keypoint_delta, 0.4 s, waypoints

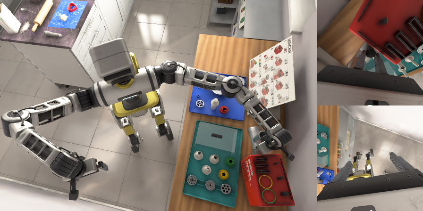R -340 816 96, 0 100 0, -95 0 -31, 110. L 426 1057 226, 2 100 -1, -89 1 -45, 26. Base. Camera 2076, -8 90 42, 100 9 0

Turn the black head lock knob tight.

R500500500 L504500500520500526476500468 B500500500
